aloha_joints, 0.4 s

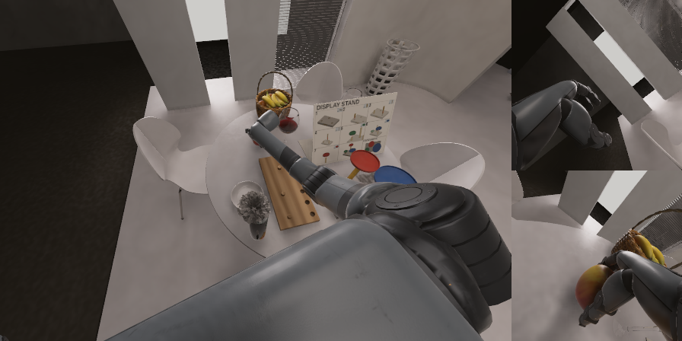R joints 31 20 -15 59 8 -52 33, 707 -317 800, 1 0 -100, 97 -25 1, 78, tips 16 -4 124, 27 89 125, 6 91 125, -16 85 121. L joints 19 43 17 122 46 -67 5, 614 362 1238, 61 -9 -79, -77 19 -61, 60, tips 17 -9 124, 27 -85 125, 6 -85 125, -16 -85 121. Torso joints 705. Base. Head -24 55. Camera 116 -30 1449, 52 -23 -82, -41 -91 0
[0.332, 0.742, 0.300, 2.124, 0.807, -1.173, 0.084, 0.62, 0.017, -0.009, 0.124, 0.027, -0.085, 0.125, 0.006, -0.085, 0.125, -0.016, -0.085, 0.121, 0.536, 0.351, -0.268, 1.030, 0.137, -0.904, 0.572, 0.81, 0.016, -0.004, 0.124, 0.027, 0.089, 0.125, 0.006, 0.091, 0.125, -0.016, 0.085, 0.121, 0.705, 0.000, 0.000, 0.000, -0.424, 0.967]

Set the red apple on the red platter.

[0.330, 0.742, 0.302, 2.126, 0.808, -1.173, 0.084, 0.63, 0.017, -0.009, 0.124, 0.027, -0.085, 0.125, 0.006, -0.085, 0.125, -0.017, -0.086, 0.121, 0.503, 0.390, -0.215, 1.301, 0.160, -1.141, 0.543, 0.65, 0.017, 0.013, 0.127, 0.027, 0.077, 0.125, 0.006, 0.085, 0.125, -0.016, 0.085, 0.121, 0.706, 0.000, 0.000, 0.000, -0.423, 0.967]
